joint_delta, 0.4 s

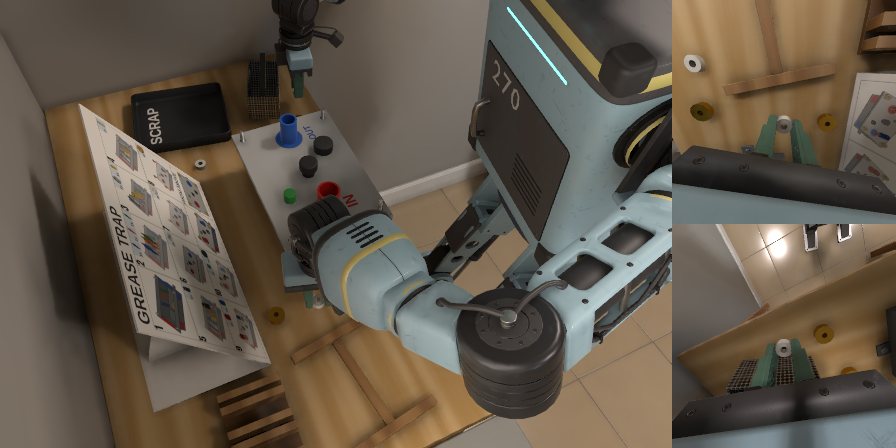R joints 69 76 -79 114 75 -75 40, 358 -409 902, 0 0 -100, 4 100 0, 20. L joints 97 28 -110 97 84 -70 -25, 442 120 902, 0 1 -100, 99 -12 0, 20. Torso joints 505. Base. Camera 559 524 1705, -19 -55 -81, -96 26 5

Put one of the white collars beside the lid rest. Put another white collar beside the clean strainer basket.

R466487486463473545601496 L467489483472475531431496 B500500500
